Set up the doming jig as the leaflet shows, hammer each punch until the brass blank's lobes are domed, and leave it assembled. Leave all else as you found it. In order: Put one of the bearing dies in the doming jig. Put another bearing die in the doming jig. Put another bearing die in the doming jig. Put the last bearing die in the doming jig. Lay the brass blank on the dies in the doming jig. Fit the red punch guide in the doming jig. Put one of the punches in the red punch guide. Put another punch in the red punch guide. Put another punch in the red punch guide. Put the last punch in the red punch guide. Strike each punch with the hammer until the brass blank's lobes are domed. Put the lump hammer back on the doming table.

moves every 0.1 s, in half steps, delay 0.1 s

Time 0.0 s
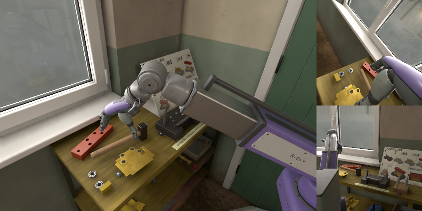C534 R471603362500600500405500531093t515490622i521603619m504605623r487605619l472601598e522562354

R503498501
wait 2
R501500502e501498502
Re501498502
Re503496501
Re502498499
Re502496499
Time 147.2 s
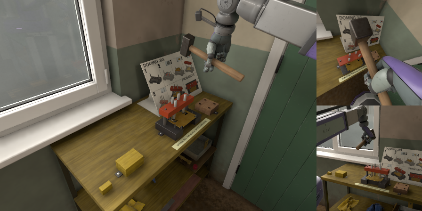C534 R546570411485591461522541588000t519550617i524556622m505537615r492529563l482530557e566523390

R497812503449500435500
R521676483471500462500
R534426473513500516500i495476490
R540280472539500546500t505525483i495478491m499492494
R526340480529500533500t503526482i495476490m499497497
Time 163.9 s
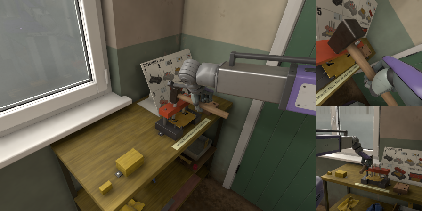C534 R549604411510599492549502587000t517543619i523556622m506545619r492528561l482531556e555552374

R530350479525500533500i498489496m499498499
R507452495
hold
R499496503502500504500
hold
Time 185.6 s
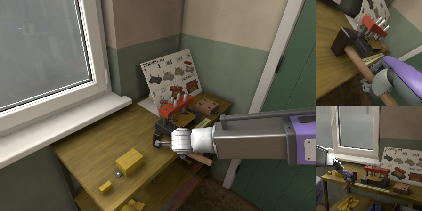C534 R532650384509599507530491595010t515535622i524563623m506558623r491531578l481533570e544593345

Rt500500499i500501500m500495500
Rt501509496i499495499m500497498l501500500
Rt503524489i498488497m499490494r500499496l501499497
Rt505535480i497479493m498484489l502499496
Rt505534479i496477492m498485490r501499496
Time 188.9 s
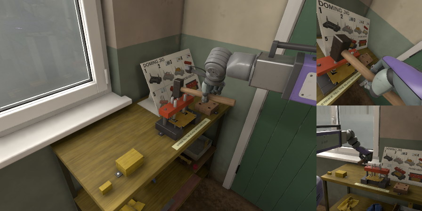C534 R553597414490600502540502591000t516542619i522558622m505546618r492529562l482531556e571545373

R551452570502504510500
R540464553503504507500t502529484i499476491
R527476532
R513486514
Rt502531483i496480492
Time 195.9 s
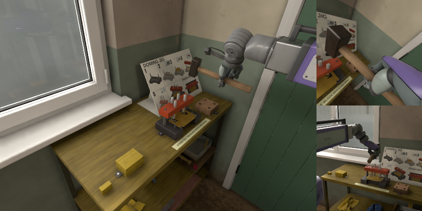C534 R568585422490599508547498588000t517542620i523554621m506543619r492529562l482531557e582538375

hold
R497472503503502507500
R489390515510510518500t501529485m499495497
R478348529510516519500
R467472536494512496500
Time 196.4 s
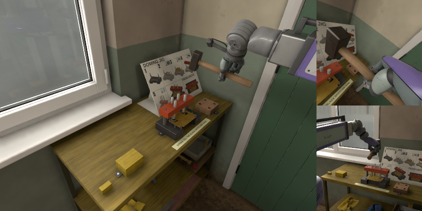C534 R566571425484598512551498586000t518542620i523554621m506543619r492528561l482531557e580524377

R466654532472504464500t500528485i497487495
R482784514455500439500
R510772492455500441500
R532552473491500489500
R543324462528500540500t502525487m499491494
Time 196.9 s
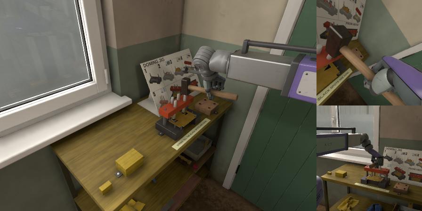C534 R564615428520597484555502584000t517544619i521555621m506545620r492529563l482531557e562558391

R530228474545500559500
R497240503546500559500t502527485m499495496
R471390525522500527500t501527486
R463582535489500483500
R471736525461500449500
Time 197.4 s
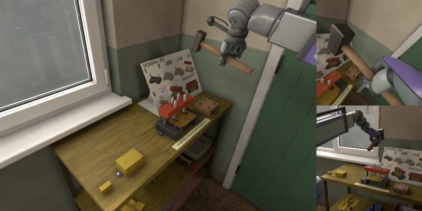C534 R564570428487599510555499584000t517544620i521555621m506544618r492529563l482531557e573530383

R496804502449500435500
R523650477474500470500
R538398467516500523500
R539248468542500554500t501523487m498491494
R512230493547500560500t501527486m499494497
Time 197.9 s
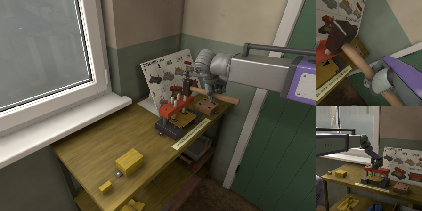C534 R567596425507600494555501584000t518543620i521556621m506543618r493528561l482531557e573539382

R481320517533500542500
R464506533503500501500
R466682532471500462500
R487788510452500438500
R513730486462500451500
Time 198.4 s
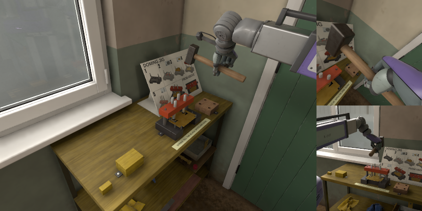C534 R562594429504600496555501584000t518544620i521556621m505543619r492529562l482531557e563551391

R533496471501500502500
R542292465534500544500m499491494
R525230481545500559500
R493258509543498556500t501526485m499495496
R469424528517500519500
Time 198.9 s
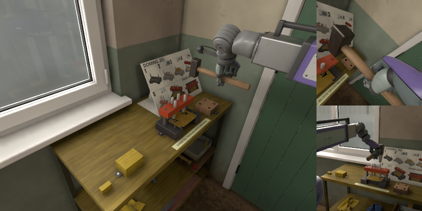C534 R567581424495600503555500584000t518543620i521555621m505542618r492528561l482531557e576533380

R462614533484500477500
R474760520458500446500
R503792497450500439500
R527604476482500477500
R540352466524500531500t501524488
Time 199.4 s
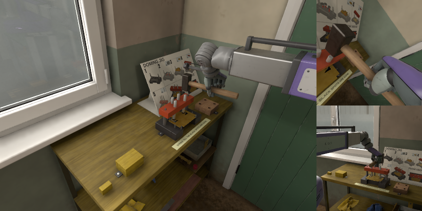C534 R563612428517598486555502584000t518545619i521555621m506543618r492528562l482531557e561558393

R542286465535500546500m498492495
R525380483522500527500t501526486m499496498
R506466498
R497494503
hold
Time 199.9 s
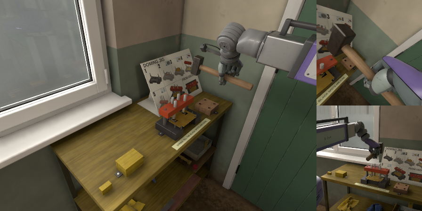C534 R569586423499600501554500584000t518544620i521555621m506542618r492529561l482531557e576537380

R496482502504500505500
R485462506506498508500
R472438512510496513500t500525487
R461418514513496516500
R455406517514496518500
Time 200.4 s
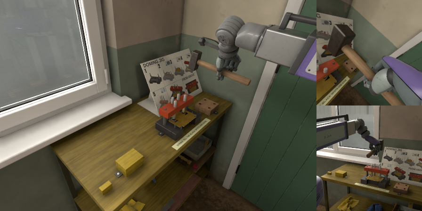C534 R564577426494600504553499585000t518544620i521555621m506542618r492529561l482531557e573529381

R452402520514496518500
R454476524503496503500
R458606529482498477500
R471730523463500453500
R495808504449500435500
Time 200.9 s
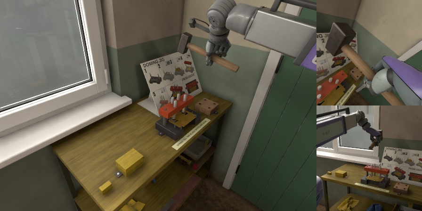C534 R552580432499600500551500586000t518544620i521555621m506542618r492529562l482531557e557538392

R520700481467500458500
R536446467510500513500
R540266466539500551500t500523488i500488496m499492495
R519228488547500560500m499495497
R485288515538500549500
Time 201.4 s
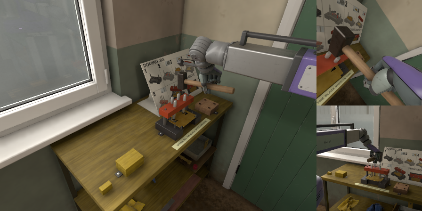C534 R557592427508599493551501586000t519544620i522555621m505542618r493528561l482531557e561541388

R468468531508500510500
R466652532476500469500
R481780517454500441500
R507766491454500443500
R530554472491500489500
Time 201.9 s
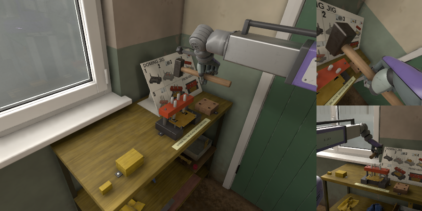C534 R553608431519597485552503586000t518544620i524555621m505543619r492529562l482531557e549560397

R542318465530500540500t501523487m499493495
R531226476545500559500
R498240505546500559500t501525487i496487495m500496498
R472390527522500526500
R463582535489500485500
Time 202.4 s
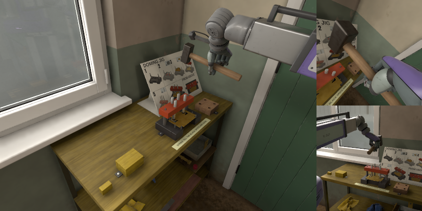C534 R556567429490599508551498586000t518545620i523555621m505542618r492529562l482531557e567523384

R473738522462500451500t502523488i499486495m500494496
R497802499449500435500
R523648477473500468500
R536394467518500523500
R539246468543498556500i496489496m499492495
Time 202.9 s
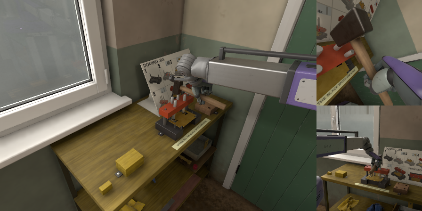C534 R555610429521596483552504586000t517545620i525554621m505543619r492529562l482531557e556551392

R509232496547500560500t501525486m500496497
R480318519533500542500
R463504535501500502500
R468682531471500462500
R485794511452500438500t501523488i498487495
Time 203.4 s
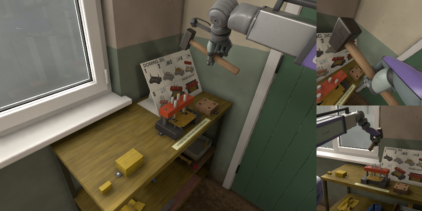C534 R554572430493600505551499586000t517546620i522555621m505542618r492529563l482531557e565526386

R513734486462500451500
R532498469500500500500
R541292463534500544500t502522488m500493496
R523228482545500561500
R491262510543500556500
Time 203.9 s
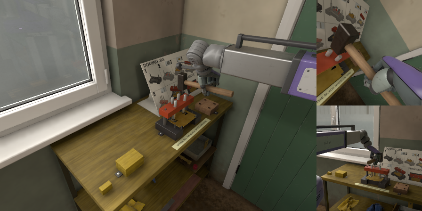C534 R557595427511599492551502586000t519546620i522557622m505542618r493528561l482531557e560544389

R468426531514500518500
R463616535482500477500
R476762521458500446500
R504790494452500438500
R526604474482498477500
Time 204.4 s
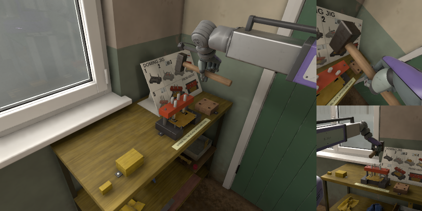C534 R552604431516598487552503586000t518546620i522556621m505542619r492528561l482531557e550558397

R540358466524498531500
R542286465535500546500t501520489m499492495
R523376482523502529500t500524487m500495497
R503466497t500522488
R497496503m499495496
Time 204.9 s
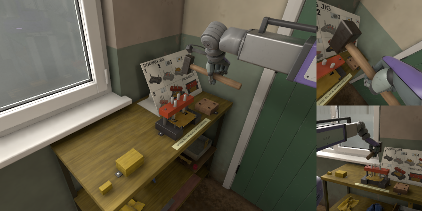C534 R559586425504600497551501586000t518546620i522555621m505542618r492529562l482531557e565537385

hold
R492442508508496510500
R478350520518492523500
R469384530511492515500m499497498
R466552534487496484500
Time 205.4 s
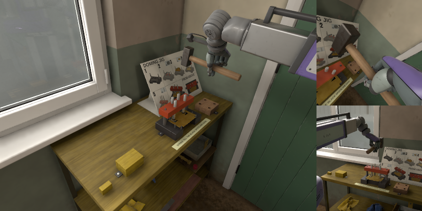C534 R556572428498600502549500587000t519545620i522556621m505541617r492528561l482531557e566526384

R471720525463498453500t500521489m499495497
R493814503449500435500
R520696481470500459500
R536444467510500513500
R538264467539498551500
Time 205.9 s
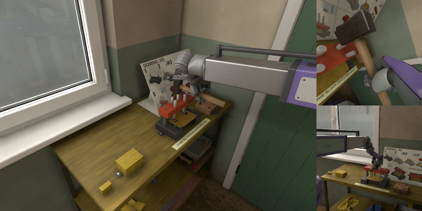C534 R554613430530593477548506587000t518547619i522556621m505543619r492529563l482531557e551554396

R517226489547500560500
R485284515538500549500t499522488m500497498
R466468532508500510500
R466654532476500469500
R482784514454500441500
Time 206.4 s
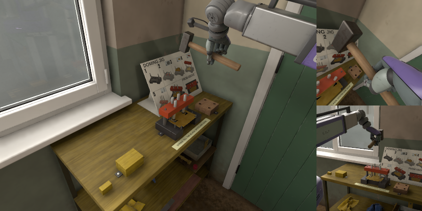C534 R553570431499600501547500588000t518546620i522555621m505541618r492529562l482531557e563524388

R509770490454500443500
R530554472491500489500
R542322465529500538500t500519490m500494496
R529222477546500559500
R496238506546500559500t500522488m500497498
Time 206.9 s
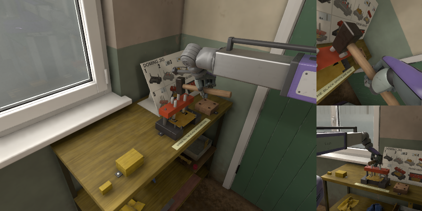C534 R557591427515598488547503588000t518545620i522556621m505540617r492528561l482531557e561535388

R470390528522500527500
R463584535487500486500
R474740522462500451500t501520489m500496497
R499806498450500434500
R523650477475500467500
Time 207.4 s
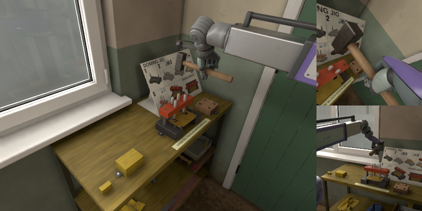C534 R552602432521596483548505588000t517546619i522555621m505541618r492528561l482531557e547558399

R536398467516500523500
R537242469541500556500t501519491m500494496
R511222495547500560500t501522489m500497498
R480312519533500542500
R464510533501500502500i499487495
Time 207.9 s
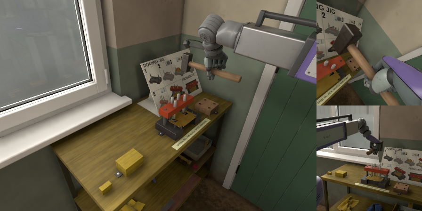C534 R557575428503600497547501588000t518545620i522555621m505540617r492528561l482531557e564528386

R467686529471500462500
R487792510452500438500
R513736486461500449500
R533504471500500500500
R540290466535498546500m499493496
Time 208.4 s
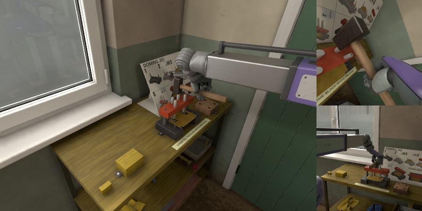C534 R554615430531592476548507587000t517547619i525554621m505543618r492529563l482531557e550557397

R523222484547500560500
R491258510542500554500t500522488i495486494m500496498
R469426528514500518500i495488495
R464618533482500477500
R478762520458500446500
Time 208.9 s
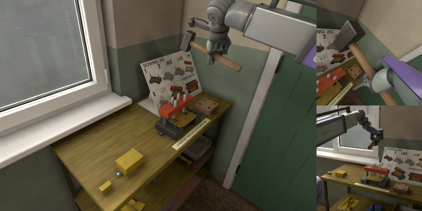C534 R553574431501600499547500588000t517546619i523554621m505541618r492529562l482531557e558532391

R503792497452500438500
R526606474482500477500
R539358464524500531500t502520490i498485495m499494496
R540286466537500545500t503519490
R523378484522500527500t502523487m500497498
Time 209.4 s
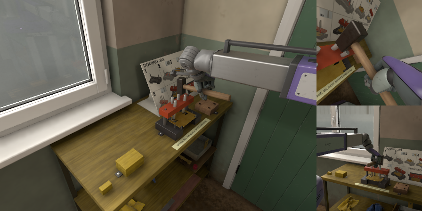C534 R556601428522596483547505588000t518545620i522556621m505540617r493528560l482531557e554549394

Rt502523488m500498499
Ri498487495
R498496501
R490440507511496515500t502525486m500498498
R473344522528490536500
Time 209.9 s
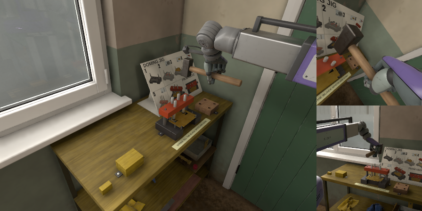C534 R558586427511599492547502588000t517544620i522555621m505539617r493528561l482531557e562534387

R461380532521490528500
R462556533492494490500
R470726526464498456500
R494812502449500437500
R521696478
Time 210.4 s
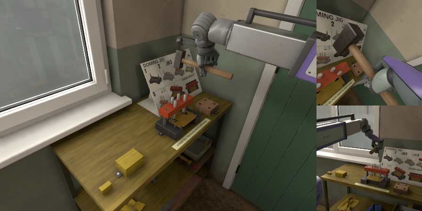C534 R550598433519597485542506590000t517545620i522555621m505539617r492528561l482531557e548554400

R536444467509498511500
R537254469541498550500i498486494m500495497
R514218492548500562500t503525487m500498499
R483292516535500548500t501525487
R466486532504500505500t502525486i500486495
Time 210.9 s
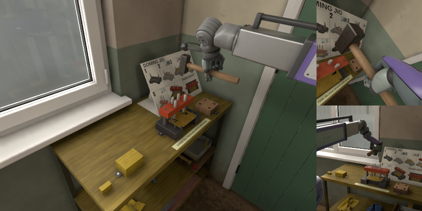C534 R554572429500600500541500591000t518545620i520555621m505539617r492529561l482531557e565523386

R466676532472500464500t501524487i500484494
R486794513453500440500m500497498
R512756486459500448500
R532522469497500497500i497485494
R540298466533500542500t502523487m500495497
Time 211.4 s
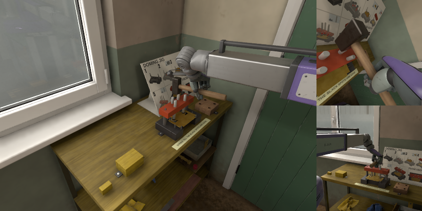C534 R552616431531592475543510590000t517547620i524555621m505541618r492529563l482531557e550558398

R523214484547500560500
R489250511543500556500m500499499
R467424529515500520500
R463624535481500475500
R480768519457500444500m500496498
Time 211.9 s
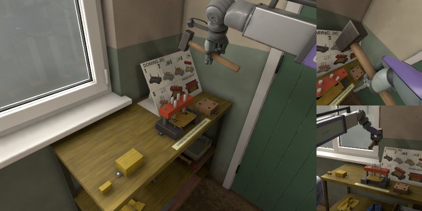C534 R551574432501600499541501591000t517546620i524554621m505541618r492529562l482531557e558532392

R506800493452500438500
R527598471485500480500
R537348465525500533500
R531218476545500559500t503521488i496484494m500495497
R502216504548500562500t502525486i496485494m500499499
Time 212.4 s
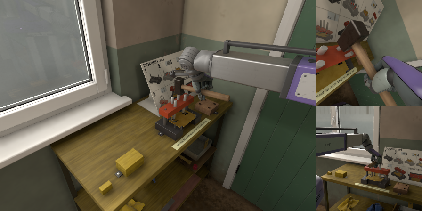C534 R555594428516598487542505591000t518546620i524555621m505539617r492528560l482531556e561536389

R473368524524500531500i495485494
R463574535490500487500
R471738525463500453500m500497498
R496814502449500435500
R521668478472500464500
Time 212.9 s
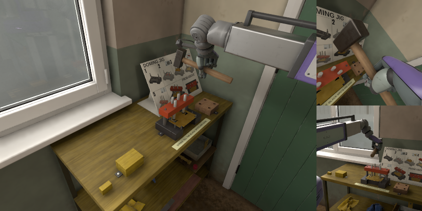C534 R550601433520597484542506591000t518546620i526553621m505540617r492529561l482531557e548556400

R536414467514500518500
R537242469543500556500t505523487i494486494m499494497
R510212493549500564500t503525486i493483492m500497498
R480310519534500544500i494483493m500497499
R463510535500500500500i498484493m500498499
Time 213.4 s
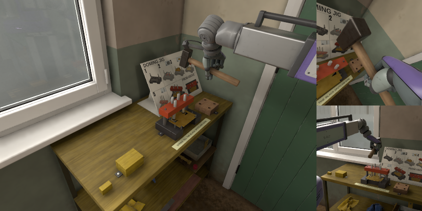C534 R554570429499600501541500591000t517546620i522555621m505539617r492528561l482531557e565523386

R466694532470500460500t505525486
R487802510452500438500i495484493m499496498
R515734483462500451500
R534490468501500502500m500497498
R541296463531500543500t502524487i495487495m499494496
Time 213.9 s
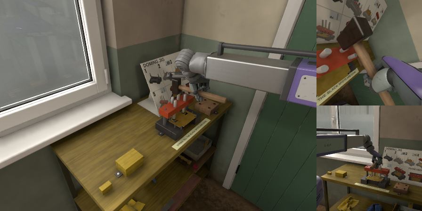C534 R552616431531592476543509590000t517548620i525553621m505540619r492529563l482531557e550557397

R534316473530500540500
R512422488515500520500t501525486i496484494m499496498
hold
R497498503
R499476503504500505500
